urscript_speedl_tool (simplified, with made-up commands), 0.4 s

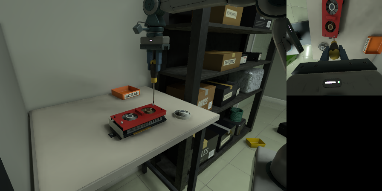R 45 110 619, 1 100 -1, -75 1 66, 31. Base. Camera 332, 0 35 94, 100 0 0

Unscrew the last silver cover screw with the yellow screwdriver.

speedl(in_tool([0.000, 0.000, 0.000, 0.00, 0.00, 1.64]), a=5)
rq_move(254)
set_base([0.000, 0.000, 0.000])
